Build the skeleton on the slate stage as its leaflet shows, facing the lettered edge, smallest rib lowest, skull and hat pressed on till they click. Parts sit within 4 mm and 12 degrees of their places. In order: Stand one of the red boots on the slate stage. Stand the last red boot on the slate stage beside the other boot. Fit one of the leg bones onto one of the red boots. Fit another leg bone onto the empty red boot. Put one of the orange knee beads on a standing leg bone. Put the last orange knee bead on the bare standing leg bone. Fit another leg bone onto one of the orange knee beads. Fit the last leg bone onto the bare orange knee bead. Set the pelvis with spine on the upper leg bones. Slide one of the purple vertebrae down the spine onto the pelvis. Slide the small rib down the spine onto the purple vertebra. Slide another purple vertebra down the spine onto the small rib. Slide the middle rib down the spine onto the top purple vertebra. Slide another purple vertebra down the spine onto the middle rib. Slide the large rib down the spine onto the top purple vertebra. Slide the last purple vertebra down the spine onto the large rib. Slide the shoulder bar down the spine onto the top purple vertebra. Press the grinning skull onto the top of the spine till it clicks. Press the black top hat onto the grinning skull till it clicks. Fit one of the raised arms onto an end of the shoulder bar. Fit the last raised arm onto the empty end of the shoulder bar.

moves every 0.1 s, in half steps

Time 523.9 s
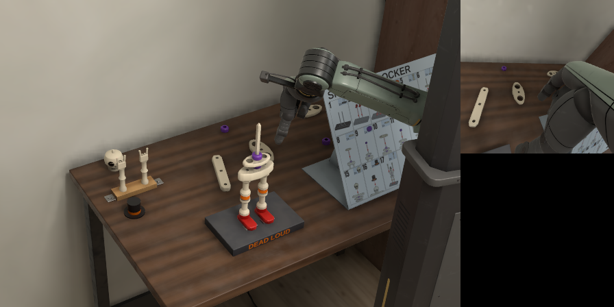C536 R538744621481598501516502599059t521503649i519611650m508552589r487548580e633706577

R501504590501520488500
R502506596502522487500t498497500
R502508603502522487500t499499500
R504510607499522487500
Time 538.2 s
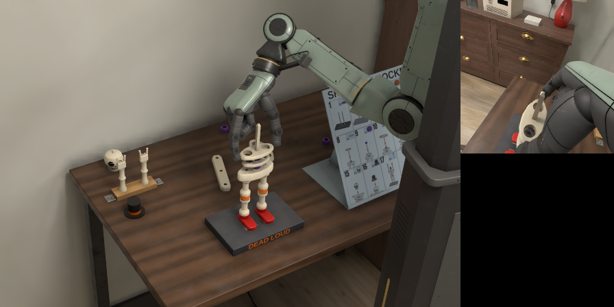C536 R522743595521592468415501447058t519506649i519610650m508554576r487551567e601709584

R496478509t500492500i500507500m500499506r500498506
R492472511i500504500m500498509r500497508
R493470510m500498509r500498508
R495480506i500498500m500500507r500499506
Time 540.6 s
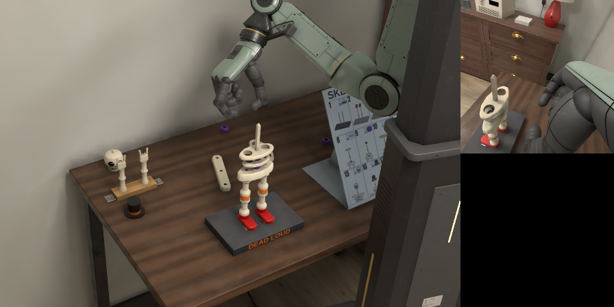C536 R515736617521592467415501447020t522528628i523582630m508552588r487548579e592709604

Rt500502500i500498500r500500499
Rt500500501i500502500m500500501r500500501
Ri500501500
hold
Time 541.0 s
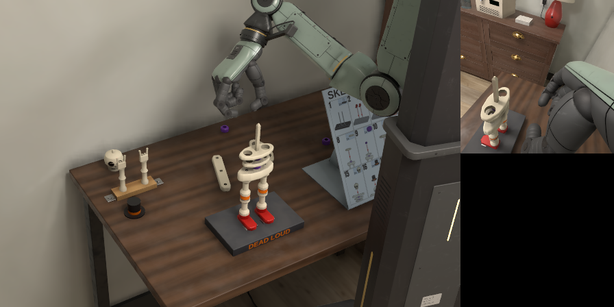C536 R515736616521592468415501447020t522529629i523583630m508552589r487548580e592709605

hold
Rt500500499
hold
hold
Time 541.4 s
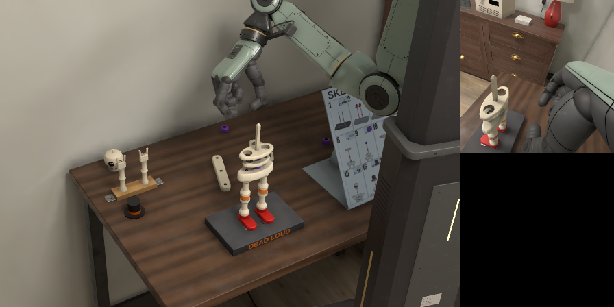C536 R515736616521592468415501447020t522529628i523583631m508552589r487548580e592709605

hold
R501502506
R504514522500498500500
R508530543502496501500
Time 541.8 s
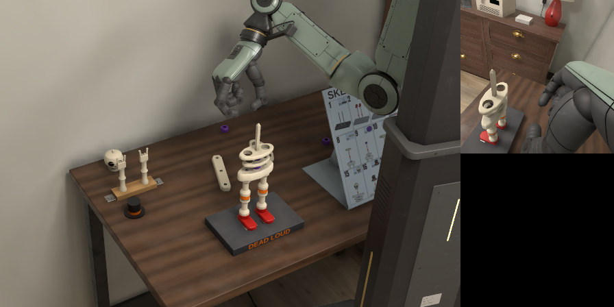C536 R516738620522592468416501446020t522529628i523584631m508552589r487548580e591709606

R515542565502496501500
R518548580503496502500
R521552587504496501500
R524552586507496500500
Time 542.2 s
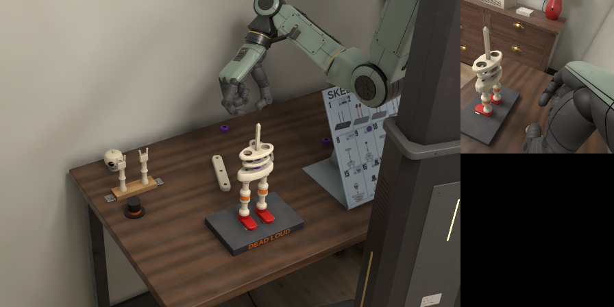C536 R520749637521593470417501444020t522529628i523583631m508552589r487548580e588708612

R529552583507496500500
R534550582506496502500
R541550579506492502500
R549552575506490502500
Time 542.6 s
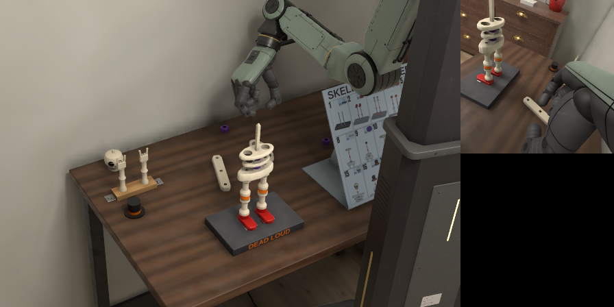C536 R528761655521594473420501440020t522529628i523583631m508552589r487548580e586706620

R555550570504488501500
R565548564504488501500
R571548559504486501500
R573548556503484500500
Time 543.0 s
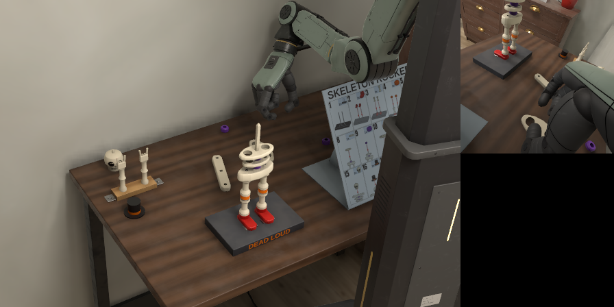C536 R543772669522595476426501433020t522529628i523583631m508552589r487548580e585704629

R576548553503482500500
R579546548503482500500
R580546543502482501500
R579544540502482501500
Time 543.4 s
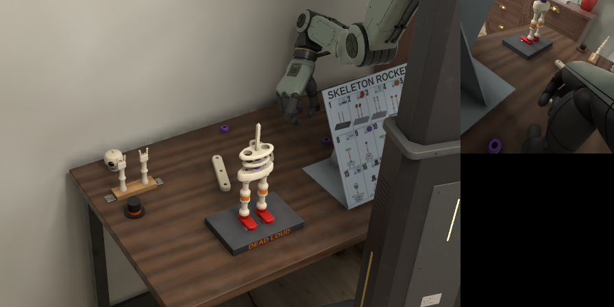C536 R559781678523595479434499425020t522529628i523583631m508552589r487548580e587700640

R572540533501484498500
R560534524501488498500
R539526514503492500500
R524518505503494500500
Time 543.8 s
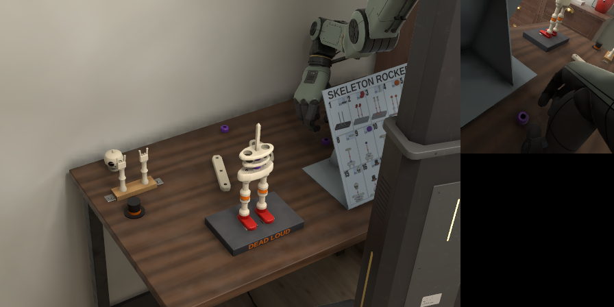C536 R572790684524595481441499419020t522529628i523583631m508552589r487548580e589696648

R510510500
hold
hold
hold
hold
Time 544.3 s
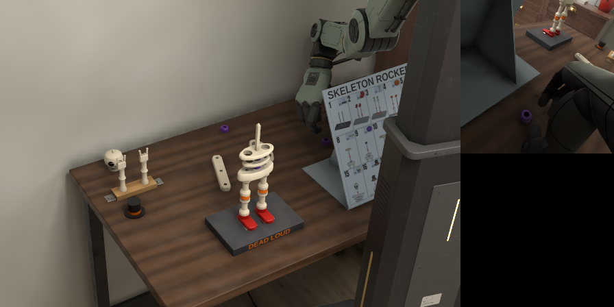C536 R573790684525595482442500419020t522529628i523583631m508552589r487548580e589696649

R504510491
R510522480
R512530477
R509534481
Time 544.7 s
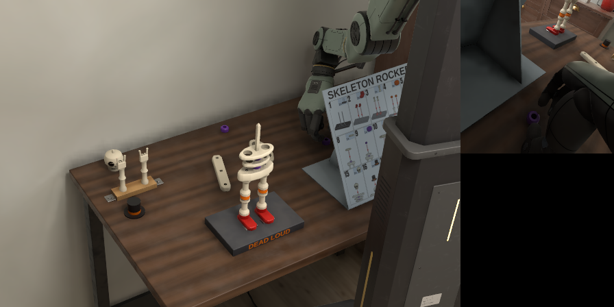C536 R575796680525595482442500419020t522529628i523583631m508552589r487548580e590697647

R504532491
R502526497
R500514500
hold
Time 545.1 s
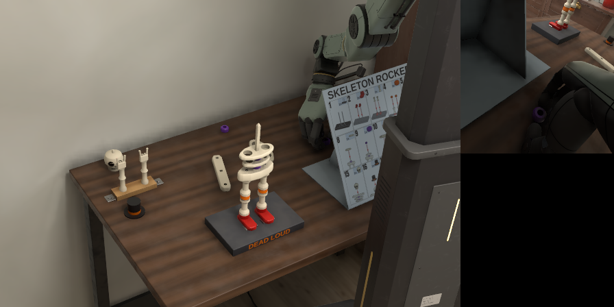C536 R575800679525595482442500419020t522529628i523583631m508552589r487548580e589695651

hold
hold
R500502497t500501500i500498500
Rt500505500i500495500
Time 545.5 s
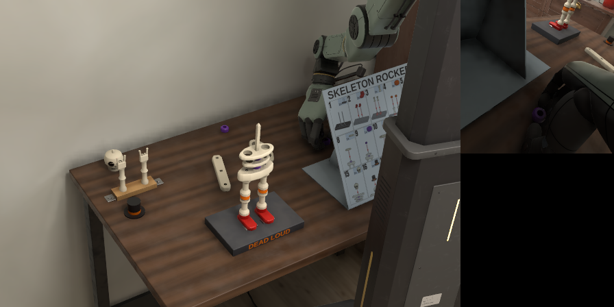C536 R575800679525595482442500419019t522530628i523582630m508552589r487548580e589695651

R501502498
R501502498i501495500
Ri501495500
Rt500501500i501495500
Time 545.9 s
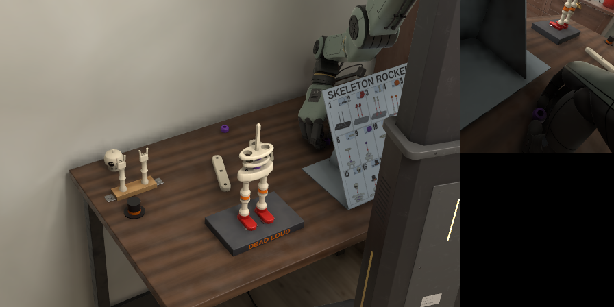C536 R575800679525595482442500419011t522534628i524576630m508552589r487548580e589695651

Rt500502500i500495500
Rt500503500i500495500
Rt499500500i500499499
Rt500502499i500498498m500500498r500500498
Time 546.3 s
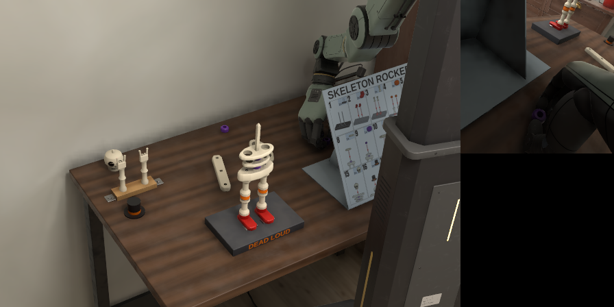C536 R575800679525595482442500419009t522535628i524573630m508552589r487548580e589695650

Rt500503499i501497498m500500496r500500496
hold
R500498500m500500496r500500496
R500486500m500500496r500500497
